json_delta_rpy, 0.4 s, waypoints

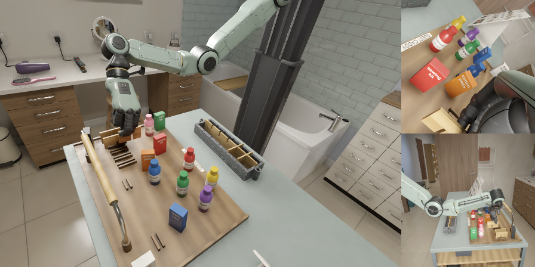R 767 8 99, 25 -2 -97, 8 100 0, 0, tips 19 47 149, 30 66 150, 8 66 150, -14 51 68. Base. Camera 966 550 527, -57 -55 -61, -75 65 12

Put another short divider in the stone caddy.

{"arm": {"position": {"x": -133.6, "y": 50.9, "z": 18.5}, "rotation": {"roll": 1.7, "pitch": 0.5, "yaw": -1.8}, "thumb": {"thumb_x": 2.0, "thumb_y": 12.9, "thumb_z": -4.2}, "index": {"index_x": -1.1, "index_y": -6.9, "index_z": -2.3}, "middle": {"middle_x": 0.2, "middle_y": -5.3, "middle_z": -2.3}, "ring": {"ring_x": 0.0, "ring_y": -0.8, "ring_z": 0.4}}}
